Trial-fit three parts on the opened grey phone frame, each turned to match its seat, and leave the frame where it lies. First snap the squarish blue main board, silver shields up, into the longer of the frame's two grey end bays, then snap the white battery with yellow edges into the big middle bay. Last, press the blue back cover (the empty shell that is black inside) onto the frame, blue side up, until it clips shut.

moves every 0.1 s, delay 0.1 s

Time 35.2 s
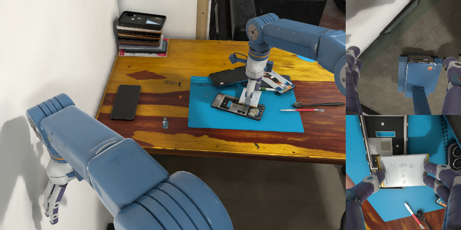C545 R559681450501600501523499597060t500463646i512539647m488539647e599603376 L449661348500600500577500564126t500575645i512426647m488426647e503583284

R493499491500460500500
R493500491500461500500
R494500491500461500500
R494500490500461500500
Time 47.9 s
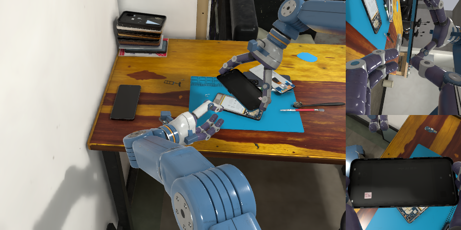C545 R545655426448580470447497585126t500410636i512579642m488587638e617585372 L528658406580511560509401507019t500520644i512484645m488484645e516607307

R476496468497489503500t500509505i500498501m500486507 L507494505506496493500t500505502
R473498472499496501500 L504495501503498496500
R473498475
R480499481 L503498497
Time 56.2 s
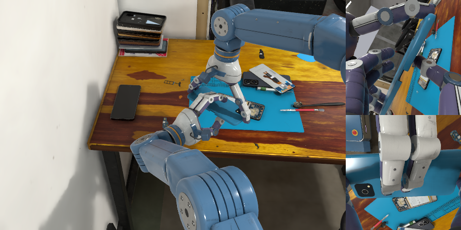C545 R529657413494599492428502570126t500410636i512589637m488588638e587582354 L530656409577500563524593471030t500524646i512478647m488478646e518610308

R518500510 L497498492
R527503518500499500500 L494499491
R530509522501496500500 L492498490
R526527522504490498500 L490498489
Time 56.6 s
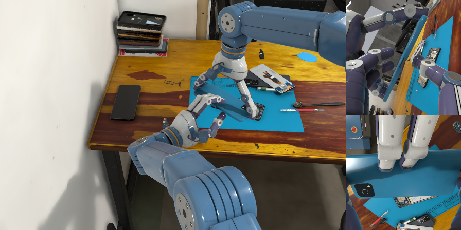C545 R534658418494599491428502569126t500410636i512589637m488588638e591582358 L528656407577500564524593471029t500524646i512478647m488478646e517609308

R519545520507484497500 L490498488
R513555519508480496500 L490499488500500500500
R511555518508480496500 L490499488
R508538511505486497500 L494499491
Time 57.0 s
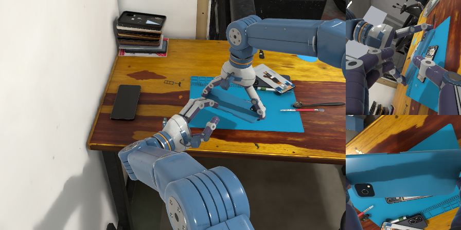C545 R542674428498600498415500553126t500410636i512589637m488588638e592589364 L523656403577500564524593471029t500524646i512478647m488478646e514607306

R506519504503492499500 L497498493
R503505499 L499497494
hold
hold
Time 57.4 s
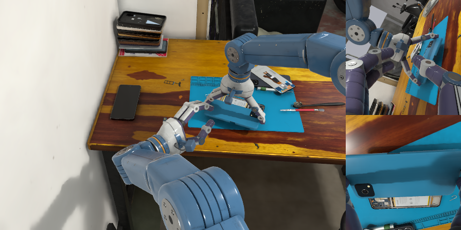C545 R544685432501600502409500541126t500410636i512589637m488588638e591594367 L520656401577500564524593471029t500524646i512478647m488478646e512606305

hold
R506500505
R510501512
R513503518499501501500
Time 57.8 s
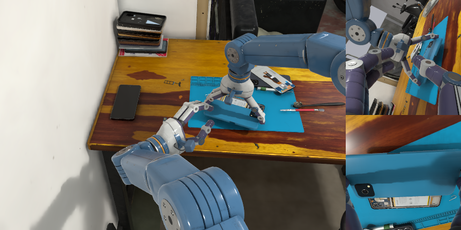C545 R545685433501600503409500541126t500410636i512589637m488588638e592595369 L520656401577500564524593471029t500524646i512478647m488478646e512606305

R514505520499501502500
R516505520499500502500
R516505517499500501500
R514504511
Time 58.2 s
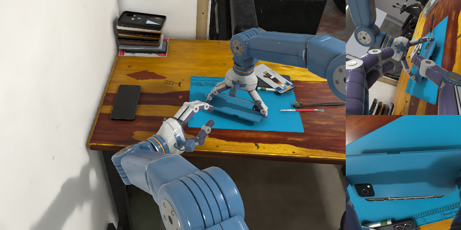C545 R549687443498600500409499541126t500410636i512589637m488588638e594605375 L520656401577500564524593471029t500524646i512478647m488478646e512606305

R510502504500500500500m500492504
R507502498
R505503495
R504504493
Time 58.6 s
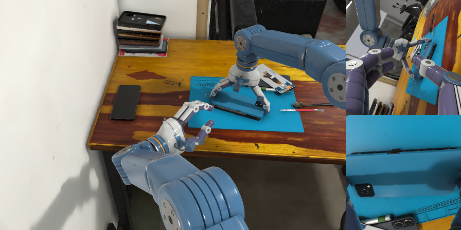C545 R551688447498600499409499541126t500410636i512589637m488588638e594609376 L520656401577500564524593471029t500524646i512478647m488478646e512606305

R504504493
hold
R504501492
R503500491
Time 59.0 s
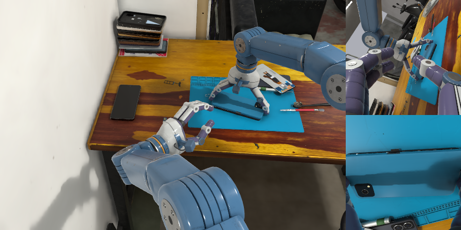C545 R551690447498600500409499541126t500410636i512589637m488588638e594610376 L520656401577500564524593471029t500524646i512478647m488478646e512606305

R502501491
R502502491500500499500
R504502492501500498500
R505502492502501497500
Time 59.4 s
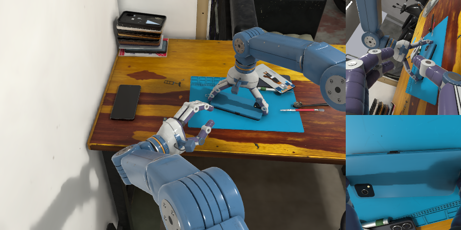C545 R550690447499600500409499541126t500410636i512588637m488588638e593610376 L520656401577500564524593471029t500524646i512478647m488478646e512606305

R505502492502501497500
hold
hold
hold
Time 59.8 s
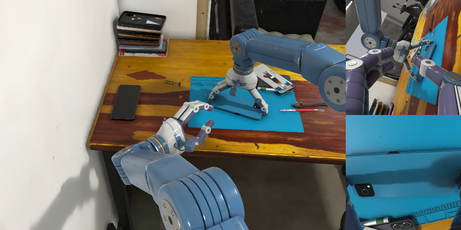C545 R550690447502600503409500541126t500410636i512588637m488588638e593610375 L520656401577500564524593471029t500524646i512478647m488478646e512606305

Rt500506503i500496502m500496502
Rt500501500i500501500m500500501
Rt500498498i500502498m500502498
Rt500496497i500504497m500504497
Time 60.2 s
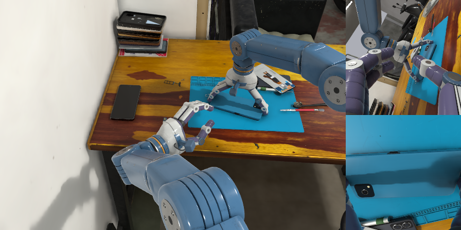C545 R550690447502600503409500541126t500409635i512590637m488590637e593610375 L520656401577500564524593471029t500524646i512478647m488478646e512606305

Rt500496497i500504497m500504497
Ri500503498m500504497
hold
hold
R506498492499500500500m500499500
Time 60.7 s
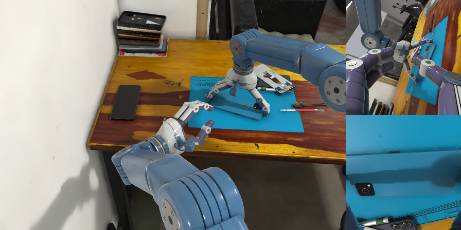C545 R550690447502600503409500541126t500405632i512593634m488594633e593610375 L520656401577500564524593471029t500524646i512478647m488478646e512606305

R506492492497500501500m500499500
R506490491497500501500
R506495491
hold
